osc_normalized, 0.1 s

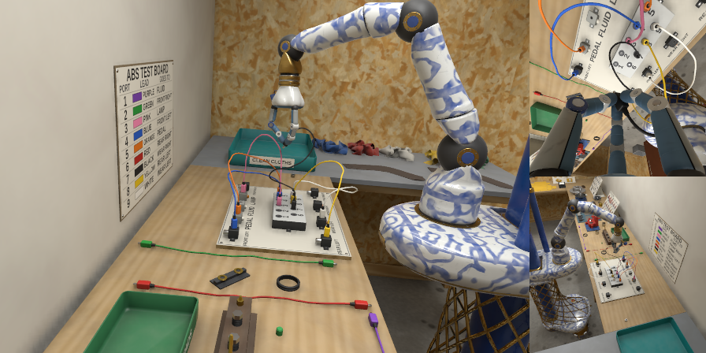R 492 -146 271, -4 14 -99, -100 4 4, 8, tips 0 -10 144, 12 6 146, -12 5 146. Base. Camera 534 955 516, 1 -95 -31, -100 -4 8

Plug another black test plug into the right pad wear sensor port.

[-0.116, -0.145, -0.005, -0.002, 0.031, -0.084, 0.79, 0.000, 0.000, 0.000, 0.000, 0.000, 0.000, 0.000, 0.000, 0.000, 0.000, 0.000, 0.000]
